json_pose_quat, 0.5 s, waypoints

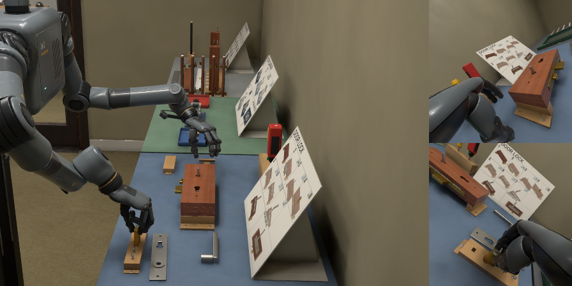R 382 -196 73, 0 1 -100, 100 1 0, 7, tips 16 34 124, 25 59 125, 6 56 125, -13 41 58. L 547 292 89, 17 -31 -93, -76 56 -33, 64, tips 17 -6 124, 27 -87 125, 6 -87 124, -13 -40 67. Base. Camera 586 -1481 826, 0 93 -37, 100 1 3
{"right": {"position": [0.382, -0.196, 0.073], "rotation": [0.002, -0.703, -0.711, -0.004], "gripper": 0.007, "thumb": [0.016, 0.034, 0.124], "index": [0.025, 0.059, 0.125], "middle": [0.006, 0.056, 0.125], "ring": [-0.013, 0.041, 0.058]}, "left": {"position": [0.547, 0.292, 0.089], "rotation": [0.010, -0.430, 0.884, -0.183], "gripper": 0.064, "thumb": [0.017, -0.006, 0.124], "index": [0.027, -0.087, 0.125], "middle": [0.006, -0.087, 0.124], "ring": [-0.013, -0.040, 0.067]}, "base": [0.000, 0.000, 0.000]}

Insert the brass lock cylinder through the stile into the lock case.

{"right": {"position": [0.459, -0.153, 0.125], "rotation": [0.000, -0.697, -0.717, -0.004], "gripper": 0.000, "thumb": [0.018, 0.049, 0.119], "index": [0.024, 0.052, 0.122], "middle": [0.006, 0.051, 0.122], "ring": [-0.013, 0.042, 0.057]}, "left": {"position": [0.547, 0.292, 0.090], "middle": [0.006, -0.088, 0.124]}}
